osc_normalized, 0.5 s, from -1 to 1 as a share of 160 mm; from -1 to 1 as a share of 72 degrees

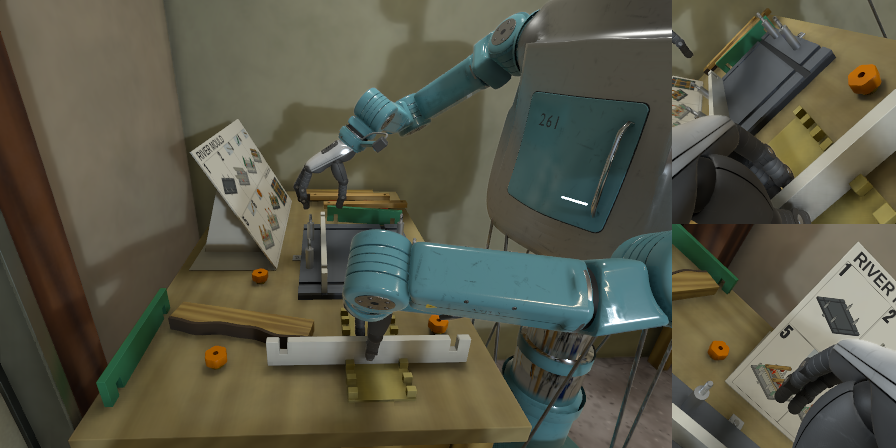R 456 -275 143, 2 0 -100, 97 -26 1, 57, tips 15 11 124, 22 82 126, 4 83 126. L 474 56 37, 0 0 -100, 25 97 0, 12, tips 15 -34 125, 21 -60 125, 4 -62 125. Base. Camera 656 446 431, -28 -87 -41, -95 30 2

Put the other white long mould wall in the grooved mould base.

[0.000, 0.000, 0.000, 0.000, 0.000, 0.000, -0.19, 0.000, 0.000, 0.000, 0.000, 0.000, 0.000, 0.000, 0.000, 0.000, 0.000, 0.000, 0.000, 0.000, 0.000, 0.000, 1.00, 0.003, -0.053, -0.018, -0.002, 0.036, -0.011, 0.000, 0.012, -0.007, 0.000, 0.000, 0.000]
